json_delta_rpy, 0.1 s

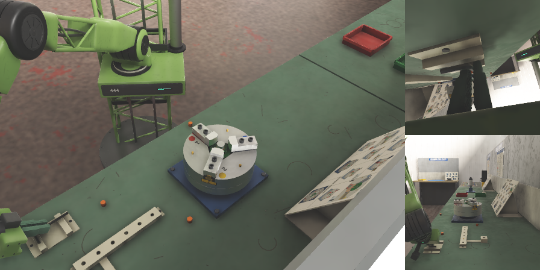R 866 -152 16, -47 61 -64, -79 -61 0, 6. Base. Camera 1359 180 838, -69 7 -72, 8 100 2

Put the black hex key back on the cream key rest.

{"arm": {"position": {"x": 0.0, "y": 0.0, "z": -2.0}, "grip": 0.00}}
